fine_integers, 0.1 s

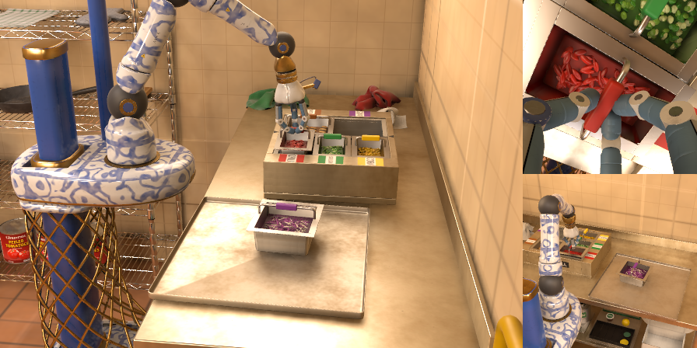R 521 113 161, 16 3 -99, 2 -100 -3, 9, tips 0 -18 146, 8 6 143, -7 6 143. Base. Camera 677 -1725 814, -13 91 -40, 99 14 -1
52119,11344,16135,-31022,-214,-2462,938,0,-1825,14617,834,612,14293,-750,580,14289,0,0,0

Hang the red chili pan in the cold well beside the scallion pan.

52132,11252,15528,-31004,-210,-2515,0,0,98,13606,906,-670,13967,-841,-628,13974,0,-1,-1
